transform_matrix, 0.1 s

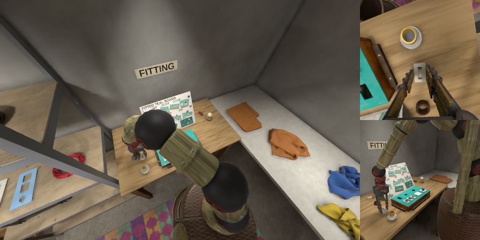R 391 443 37, 0 0 -100, -7 100 0, 33. Base. Camera 47 188 913, 59 -5 -80, -8 -100 0
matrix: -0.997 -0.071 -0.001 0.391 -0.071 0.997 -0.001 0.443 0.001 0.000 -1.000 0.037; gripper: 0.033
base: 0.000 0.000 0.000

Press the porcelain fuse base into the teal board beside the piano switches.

matrix: -0.997 -0.075 -0.002 0.392 -0.075 0.997 -0.002 0.440 0.002 -0.001 -1.000 0.053; gripper: 0.022
